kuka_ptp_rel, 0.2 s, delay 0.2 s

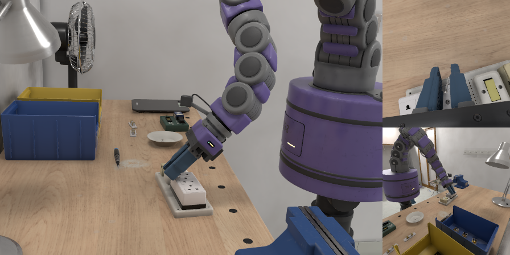R joints -39 16 33 35 17 -23 134, 513 211 70, 68 0 -73, 1 -100 0, 16. Torso joints 201. Base. Camera 617 1091 443, -15 -94 -29, -99 14 6

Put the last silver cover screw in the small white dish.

PTP_REL {A1 0.12, A2 0.01, A3 -1.49, A4 -0.02, A5 1.09, A6 0.28, A7 2.21}
